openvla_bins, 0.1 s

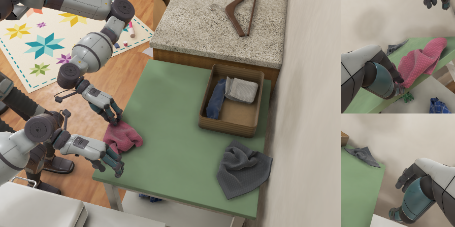R -201 181 1099, 39 70 60, 85 -1 -53, 55, tips 21 21 153, 30 96 154, 6 96 154. L -233 30 1365, 39 73 56, -81 -1 59, 0, tips 21 -45 154, 29 -65 156, 5 -63 154. Camera 1079, -1 -65 -76

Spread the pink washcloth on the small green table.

128 128 128 128 128 128 117 128 128 128 128 128 128 128 128 128 127 129 129 128 128 128 0 128 132 129 128 123 129 128 126 128
